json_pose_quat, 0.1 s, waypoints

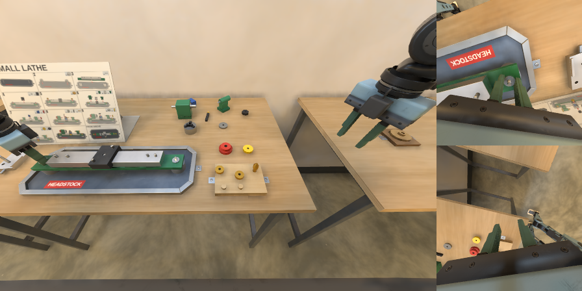R 466 -337 190, 1 1 -100, -89 -46 -1, 37. L 502 580 60, 1 -1 -100, 49 87 0, 21. Base. Head 0 46. Camera 197 -1 442, 69 0 -72, 0 -100 0
{"right": {"position": [0.466, -0.337, 0.190], "rotation": [0.007, -0.854, 0.520, 0.000], "gripper": 0.037}, "left": {"position": [0.502, 0.580, 0.060], "rotation": [0.006, 0.252, 0.968, -0.001], "gripper": 0.021}, "base": [0.000, 0.000, 0.000], "head": [-0.004, 0.808]}

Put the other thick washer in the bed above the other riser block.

{"right": {"position": [0.466, -0.337, 0.191], "rotation": [0.007, -0.850, 0.526, -0.001]}, "left": {"position": [0.502, 0.580, 0.058], "gripper": 0.000}, "head": [-0.009, 0.808]}
